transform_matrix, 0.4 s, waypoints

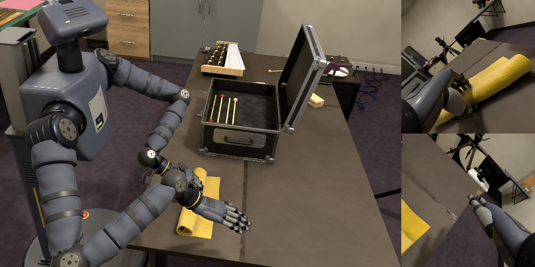R 519 -239 765, 8 1 -100, 99 10 8, 29, tips 55 104 74, 27 143 97, 5 153 102, -18 145 97, -40 123 85. L 433 -4 646, 34 -3 -94, -94 9 -34, 41, tips 15 -19 125, 21 -75 126, 4 -75 125, -12 -73 122, -27 -75 109. Base. Camera 477 -980 1608, -2 82 -57, 100 7 6
right matrix: -0.103 0.991 0.084 0.519 0.995 0.103 0.009 -0.239 0.000 0.084 -0.996 0.765; gripper: 0.029; thumb: 0.055 0.104 0.074; index: 0.027 0.143 0.097; middle: 0.005 0.153 0.102; ring: -0.018 0.145 0.097; little: -0.040 0.123 0.085
left matrix: -0.092 -0.936 0.341 0.433 -0.996 0.086 -0.032 -0.004 0.001 -0.342 -0.940 0.646; gripper: 0.041; thumb: 0.015 -0.019 0.125; index: 0.021 -0.075 0.126; middle: 0.004 -0.075 0.125; ring: -0.012 -0.073 0.122; little: -0.027 -0.075 0.109
base: 0.000 0.000 0.000

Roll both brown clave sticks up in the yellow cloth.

right matrix: -0.104 0.991 0.084 0.520 0.995 0.103 0.009 -0.239 0.001 0.084 -0.996 0.764; thumb: 0.056 0.104 0.075; middle: 0.004 0.153 0.103
left matrix: -0.093 -0.983 0.158 0.445 -0.996 0.092 -0.012 -0.004 -0.002 -0.158 -0.987 0.649; gripper: 0.021; thumb: 0.015 -0.028 0.124; index: 0.021 -0.069 0.125; middle: 0.004 -0.072 0.125; ring: -0.012 -0.068 0.122; little: -0.027 -0.070 0.109
